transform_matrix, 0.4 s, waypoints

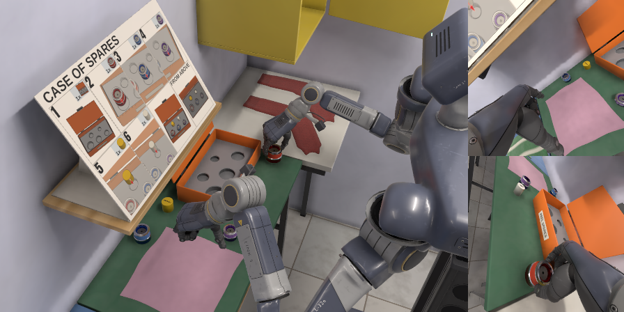R 476 -332 48, 13 -11 -99, 65 76 0, 31, tips 15 14 125, 14 76 125, 6 44 65, -10 41 58, -21 40 53. L 488 216 226, 0 0 -100, -100 0 0, 72, tips 15 12 123, 15 -106 124, 6 -44 74, -10 -40 66, -21 -39 60. Base. Camera 152 847 1132, 27 -69 -68, -93 -38 1
right matrix: -0.753 0.646 0.127 0.476 0.636 0.763 -0.111 -0.332 -0.169 -0.002 -0.986 0.048; gripper: 0.031; thumb: 0.015 0.014 0.125; index: 0.014 0.076 0.125; middle: 0.006 0.044 0.065; ring: -0.010 0.041 0.058; little: -0.021 0.040 0.053
left matrix: 0.001 -1.000 -0.003 0.488 -1.000 -0.001 0.000 0.216 0.000 0.003 -1.000 0.226; gripper: 0.072; thumb: 0.015 0.012 0.123; index: 0.015 -0.106 0.124; middle: 0.006 -0.044 0.074; ring: -0.010 -0.040 0.066; little: -0.021 -0.039 0.060
base: 0.000 0.000 0.000

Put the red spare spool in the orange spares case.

right matrix: -0.700 0.703 0.125 0.483 0.693 0.711 -0.117 -0.281 -0.171 0.004 -0.985 0.106; gripper: 0.016; thumb: 0.016 0.038 0.120; index: 0.017 0.053 0.120; middle: 0.006 0.045 0.063; ring: -0.010 0.042 0.056; little: -0.022 0.042 0.051
left matrix: 0.001 -1.000 -0.002 0.488 -1.000 -0.001 0.000 0.216 0.000 0.002 -1.000 0.227; index: 0.016 -0.106 0.124
